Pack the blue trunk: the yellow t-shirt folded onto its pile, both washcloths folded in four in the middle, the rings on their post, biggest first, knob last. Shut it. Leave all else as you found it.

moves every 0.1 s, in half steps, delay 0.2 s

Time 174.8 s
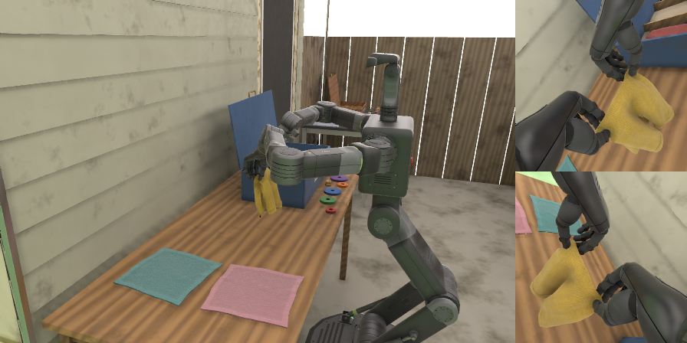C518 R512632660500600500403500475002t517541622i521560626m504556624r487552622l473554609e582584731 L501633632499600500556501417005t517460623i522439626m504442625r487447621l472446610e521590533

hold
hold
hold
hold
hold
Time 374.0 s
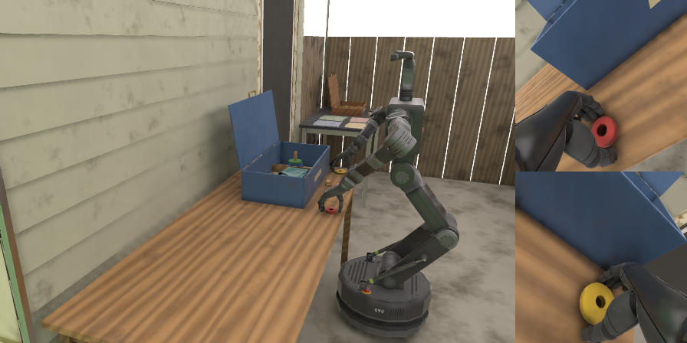C518 R630694841500600500406500535083t515498624i521595626m504596625r488597622l473595607e698617891 L589694694500600500594500465062t515492625i521415625m504415625r487413621l472411609e638595631

Rt500509501i500496501m500497500 Lt500499500i500502500m500502500
Rt500501500i500499500m500499500 Lt500496500i500503500
Rt500506500i500497500m500497500r499496500l499501500 Lt500490500i500506500m500504500r500503500l500503500
Rt500499499i500501499r499498500 Lt500501500i500501500m500501500
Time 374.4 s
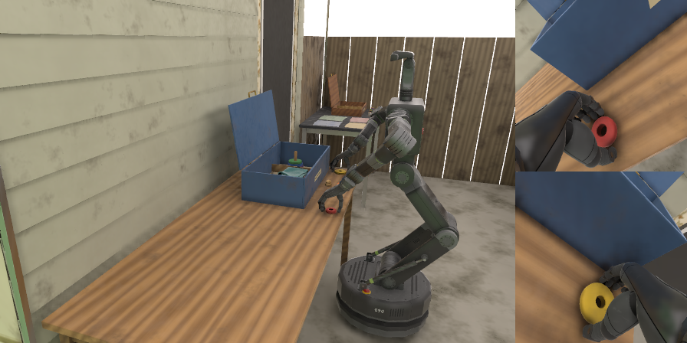C518 R630694841500600500406500535075t515503625i521593626m504593625r488594622l473591609e698617891 L589694694500600500594500465058t515490625i521416625m504416625r487416621l472414609e638595631

Rt500499500m500499500r500497500 Lt500495500i500503500m500503500
Rt500506500i500497500m500497500r500499500 Lt500503500i500499500
Rt500502500i500497500r500497500l500498501 Lt500498500i500503500m500503500r500503500l500503500
Rt500501500i500498500m500499500r500497500 Lt500498500i500502500m500501500
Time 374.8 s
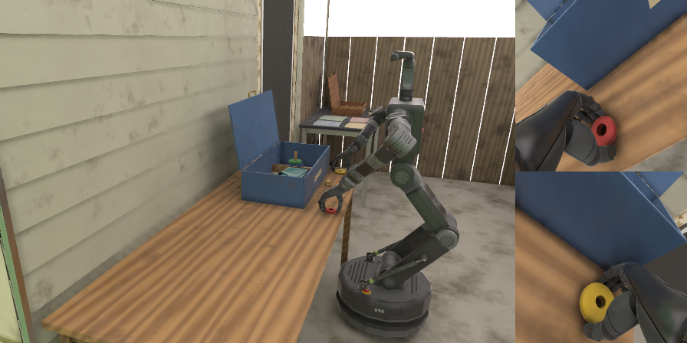C518 R630694841500600500406500535074t515503625i521593625m504591625r487591622l472592608e698617891 L589694694500600500594500465051t515485625i521420625m504419625r487418621l473417609e638595631

Rt500505500i500497500m500498500r500495500l500496501 Lt500492499i500505500m500502500r500503500
Rt500513500i500494501m500496500 Lt500498500i500501500
Rt501517500i500492501m500495500r500498500 Lt500494499i500504500m500502500r500505500l500505500
Rt501516499i500491500m500493500r500499500 Lt501491498i500506499m500503499
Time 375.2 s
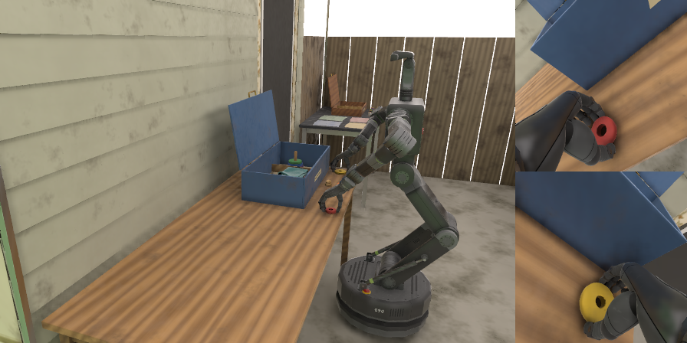C518 R630694841500600500406500535069t515506625i521589625m504590625r487587621l473588609e698617891 L589694694500600500594500465047t515483625i521422625m504421625r487421621l473420609e638595631

Rr500498500l500498500 Lt501490498m500503499
Ri500490500m500492500 Lt501486498i500509499m500505499
Rt500515499m500493499 Lt501485498
Lt501484497i499510499m500506499r500502500l500501500
Lt501484497i499511498m500507499r500503500l500502500
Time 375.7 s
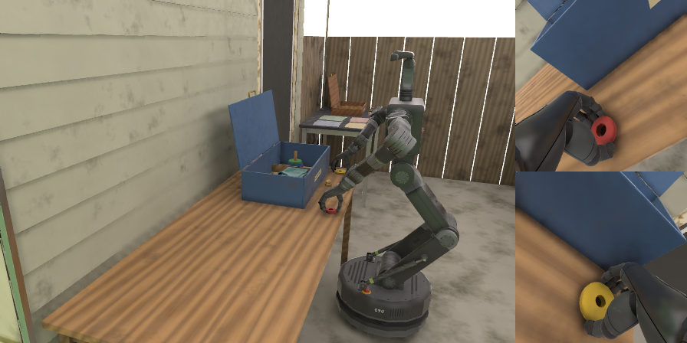C518 R630694841500600500406500535066t515508625i521589626m504590626r487584622l473585610e698617891 L589694694500600500594500465045t515482624i521423625m504421625r487426621l473425609e638595631

hold
Lt501485497
hold
R500496500
R500486500 Lt501486498i500509499m500505499
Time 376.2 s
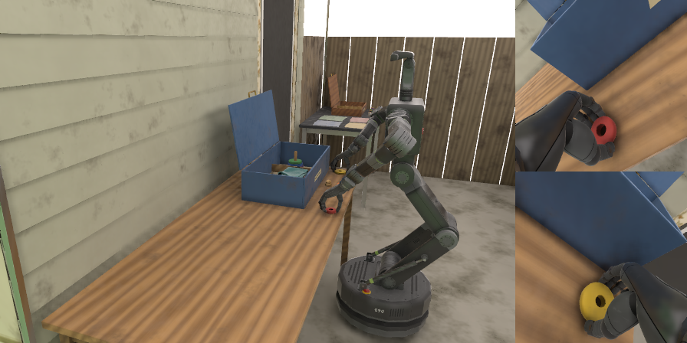C518 R630694841500600500406500535066t515508625i521588626m504589625r487584622l473585609e698617891 L589694694500600500594500465044t515482624i521423625m504422625r487429621l472426609e638595631

R500470500500500498500
R500452500
R500438500498500494500 Lt501486498
R500426500496500492500 Lt501487498i500508499
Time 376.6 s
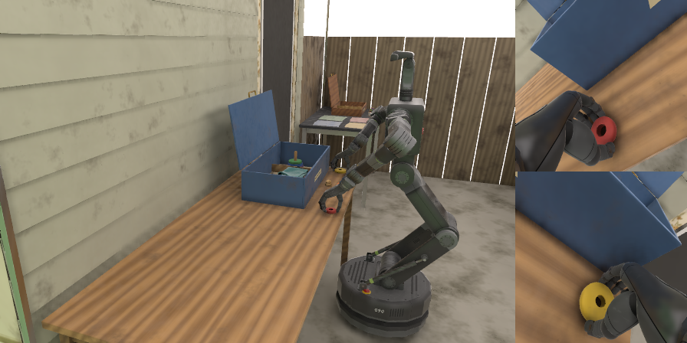C518 R630691841501600500406501535066t515508625i521588626m504589625r487584622l473585609e699616892 L589694694500600500594500465044t515482624i521423625m504422625r487429621l472426609e638595631

R498418500497500490500 Lt501488498
R496416498497500490500
R496416498495500488500e492456507 Li499507499
R496416498495500488500 Lt500489498
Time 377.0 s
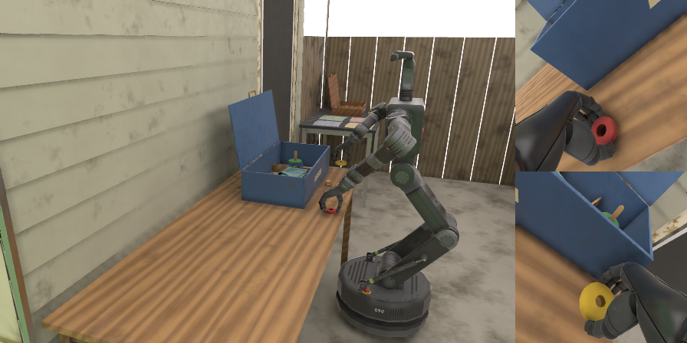C518 R631677840505600498407505535066t515508625i521588626m504589625r487584622l472585609e700610893 L589694694500600500594500465045t515482624i521423625m504422625r487429621l472426609e638595631

R492414498495500488500
R486412497495500488500 Lm501504499
R478420499497500488500 Lt501487498i500508499
R468436500 Lm501505499
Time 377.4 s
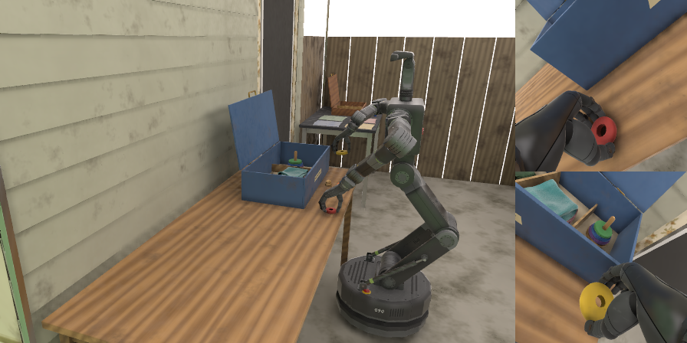C518 R630660840513599495407514535066t515508625i521588626m504589625r487584622l472585609e698602894 L589694694500600500594500465045t515482624i521423625m504422625r487429621l472426609e638596631

R452454501 Lt501486498m500505499
R430470506500500502500
R415480509502500506500e443490488
R409490510504500508500
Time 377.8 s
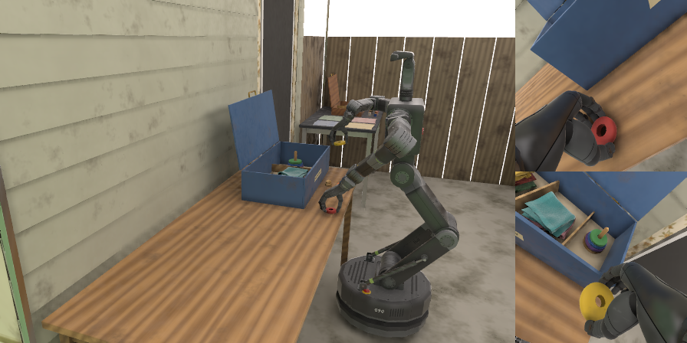C518 R624647840518598494408519535066t515508625i521588626m504589625r487584622l472585609e691597894 L589694694500600500594500465045t515482624i521423625m504422625r487429621l472426609e638596631

R413498511504500508500
R413504509503500510500
R415508509503500510500
R417508509503500510500 Lt501488498
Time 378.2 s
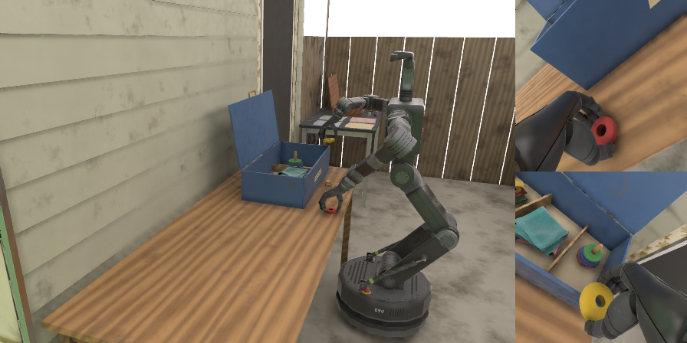C518 R607644841514599495407515535066t515508625i521588626m504589625r487584622l472585609e680596892 L589694694500600500594500465045t515482624i521423625m504422625r487429621l472426609e639596631

R417510511503500510500
R419512511503500510500e459504481
R419516513504500508500i498491500m501493500e455504477
R417518517504500508500e455506475
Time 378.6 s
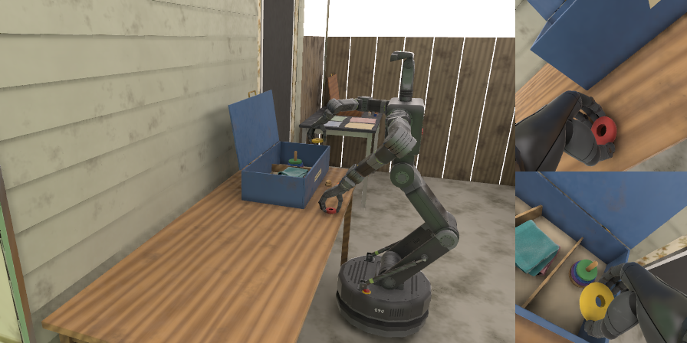C518 R591645843508600497407508535066t515508625i521588626m504589625r487584622l472585609e670598888 L589694694500600500594500465045t515482624i521423625m504422625r487429621l472426609e639596631

R417524519502500508500e456512473
R421528519502500508500
R431534518502500506500
R447540513502500504500
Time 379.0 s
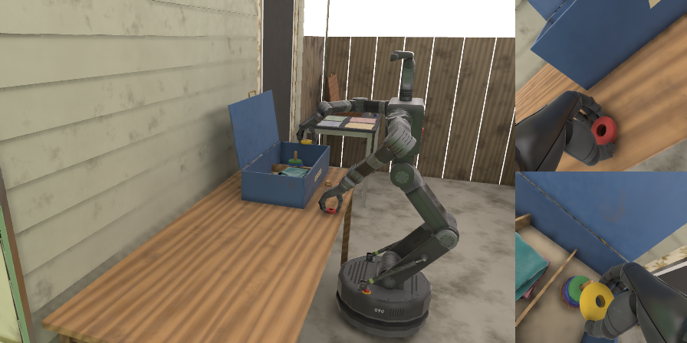C518 R574648846503600499406503535066t515508625i520588626m504590626r487584622l472585609e662599883 L589694694500600500594500465045t515482624i521423625m504422625r487429621l472426609e638595631

R463542510
R478536507
R488526505
hold
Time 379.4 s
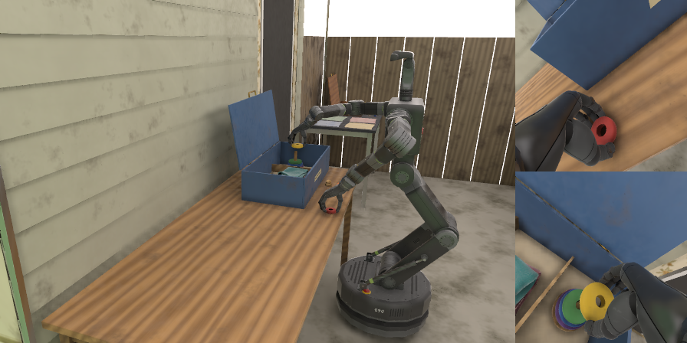C518 R563655849501600500406501535066t515508625i520588626m504589626r487584622l472585609e655603879 L589694694500600500594500465045t515482624i521423625m504422625r487429621l472426609e638595631

R500504500
hold
hold
hold
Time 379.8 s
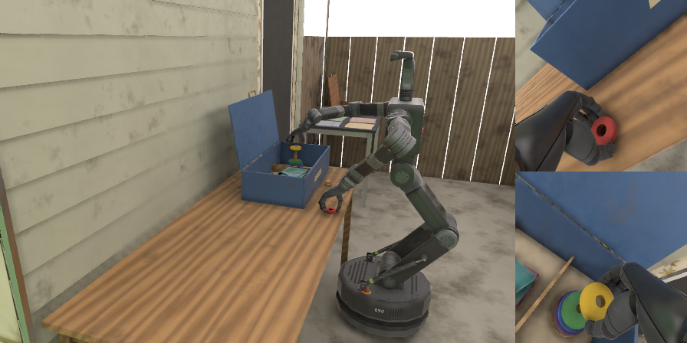C518 R561658849500600500406500535066t515508625i520588626m504589626r487584622l472585609e654605878 L589694694500600500594500465045t515482624i521423625m504422625r487429621l472426609e638595631

hold
hold
R502500502
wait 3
R500510502
R498518500
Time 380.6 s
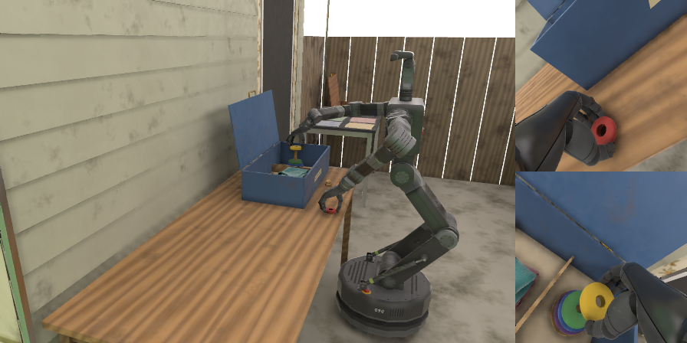C518 R561658850500600500406500535066t515508625i520588626m504589626r487584622l472585609e655605878 L589694694500600500594500465045t515482624i521423625m504422625r487429621l472426609e638595631

R500524500t499516499i500491500
R500522500
R502522502
R500522502
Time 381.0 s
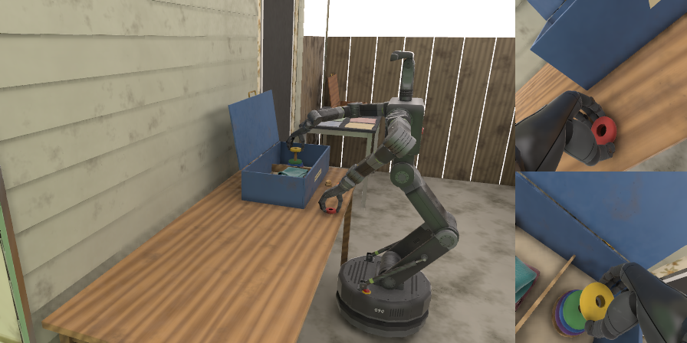C518 R561661849500600500406500535066t515508625i521588626m504590626r487584622l472585609e654606878 L589694694500600500594500465045t515482624i521423625m504422625r487429621l472426609e638595631

R500528500
R500534500
R502536500e500510498
R502536502
